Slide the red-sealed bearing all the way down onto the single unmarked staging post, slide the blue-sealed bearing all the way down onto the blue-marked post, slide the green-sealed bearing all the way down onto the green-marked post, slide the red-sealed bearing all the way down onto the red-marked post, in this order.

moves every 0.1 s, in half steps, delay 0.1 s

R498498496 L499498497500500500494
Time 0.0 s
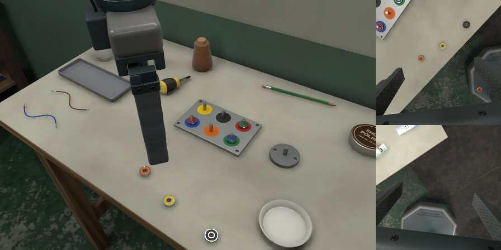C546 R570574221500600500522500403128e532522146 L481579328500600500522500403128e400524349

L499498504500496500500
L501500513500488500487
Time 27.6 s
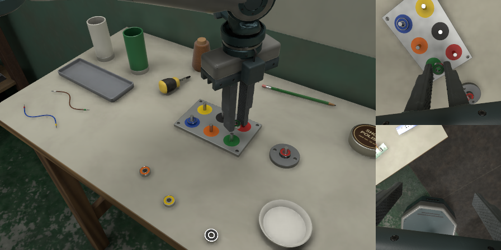C546 R570574221500600500522500403128e532522146 L516615361500600500588500547021e435527344

hold
hold
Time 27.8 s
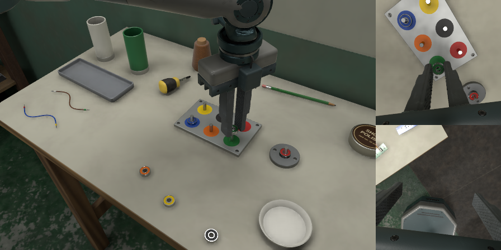C546 R570574221500600500522500403128e532522146 L515616359500600500588500547021e434527344

hold
hold
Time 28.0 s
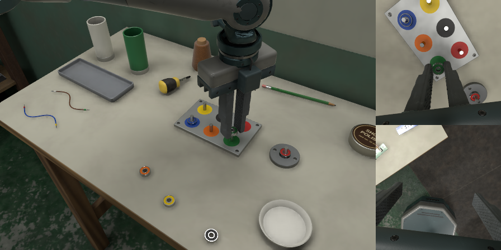C546 R570574221500600500522500403128e532522146 L515617359500600500588500547021e434527344

hold
L499500497
L499502497
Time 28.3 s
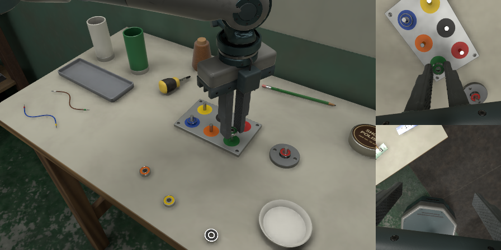C546 R570574221500600500522500403128e532522146 L515617359500600500588500547021e434527344

L499504497
hold
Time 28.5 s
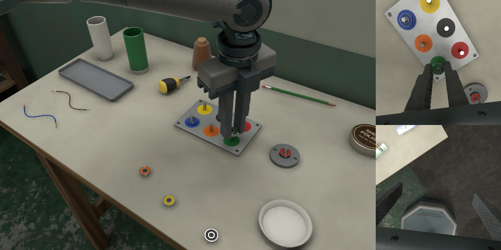C546 R570574221500600500522500403128e532522146 L515617359500600500588501547021e434527344

L498502496
L498502496
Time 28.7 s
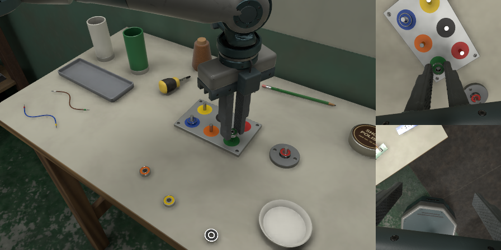C546 R570574221500600500522500403128e532522146 L515618359500600500588501547021e434527344

L498504496
L499506497
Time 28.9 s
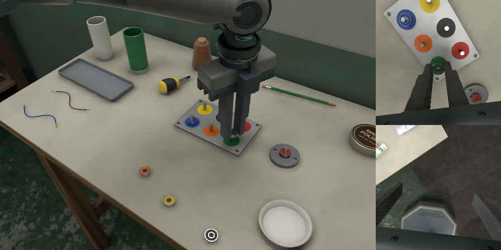C546 R570574221500600500522500403128e532522146 L515618359500600500588500547021e434528344

L499508497
L499510497
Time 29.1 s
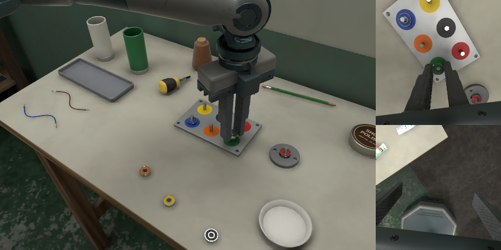C546 R570574221500600500522500403128e532522146 L515619359500600500588501547021e434528344

L498510496
L498512496
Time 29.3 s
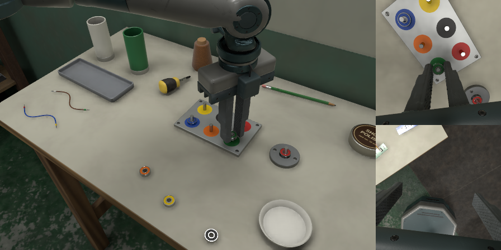C546 R570574221500600500522500403128e532522146 L515620359499600500588501547021e434528344

L498512496
L499512497
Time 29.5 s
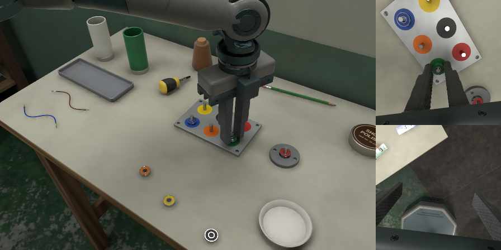C546 R570574221500600500522500403128e532522146 L515621359500600500588500547021e434529344

hold
hold
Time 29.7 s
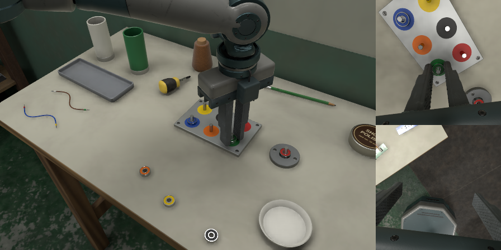C546 R570574221500600500522500403128e532522146 L515622359499600500588500547021e435529344

hold
L499498497501500498515
hold
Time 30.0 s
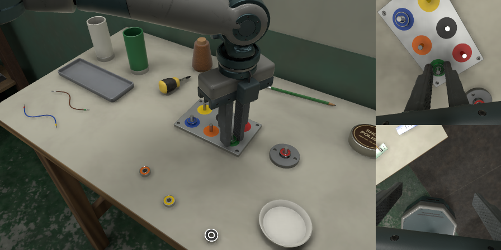C546 R570574221500600500522500403128e532522146 L515623359500600500588500547021e435529344

hold
L497498498
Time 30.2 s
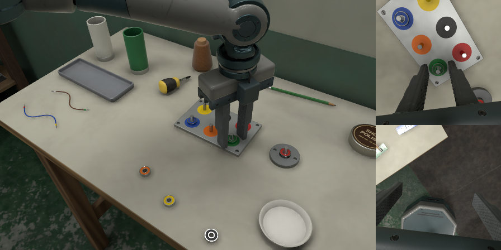C546 R570574221500600500522500403128e532522146 L515623359500600500588500547036e435529344

L497496498
L497488498
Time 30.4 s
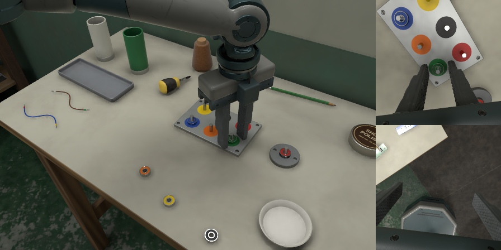C546 R570574221500600500522500403128e532522146 L515623359500600500588500547036e435530344

L497478498
L498464499
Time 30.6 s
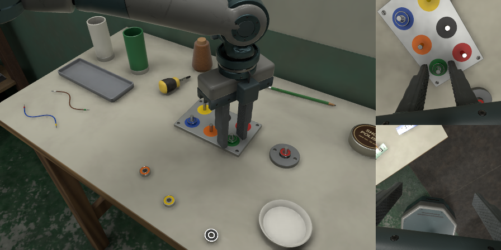C546 R570574221500600500522500403128e532522146 L515622359500600500588500547036e434529344

L499454497
L510456492
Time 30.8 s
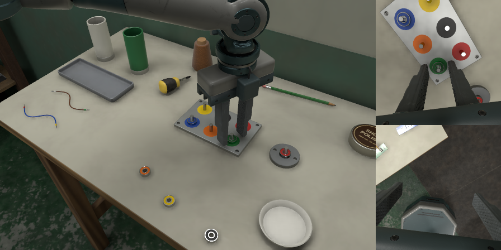C546 R570574221500600500522500403128e532522146 L515620359500600500588500547036e434529344

L527462484
L557472473
